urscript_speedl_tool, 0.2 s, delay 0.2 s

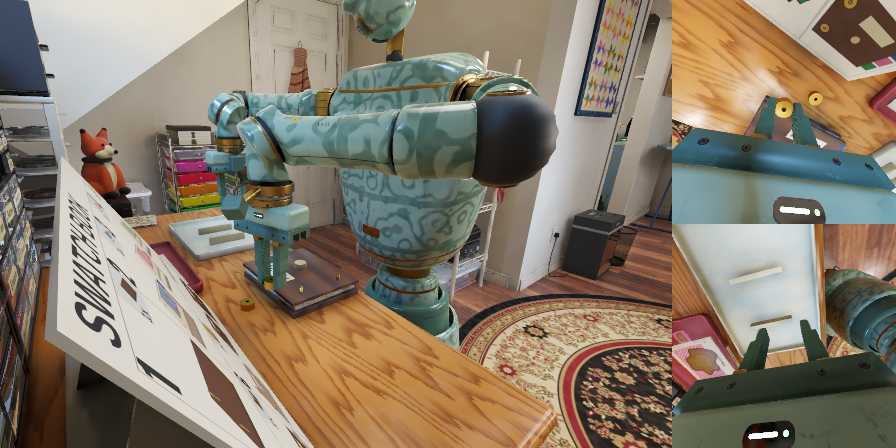R -258 208 840, 0 100 0, 79 0 62, 44. L -95 242 472, -2 100 -1, -83 -1 55, 22. Base. Camera 317, 1 31 95, 100 -2 0

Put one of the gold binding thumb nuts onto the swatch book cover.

speedl(in_tool([0.000, 0.000, 0.000, 0.00, 0.00, 0.00]), a=5) # right
rq_move(153) # right
speedl(in_tool([-0.172, -0.095, 0.015, 0.00, 0.00, -0.49]), a=5) # left
rq_move(255) # left
set_base([0.000, 0.000, 0.00])
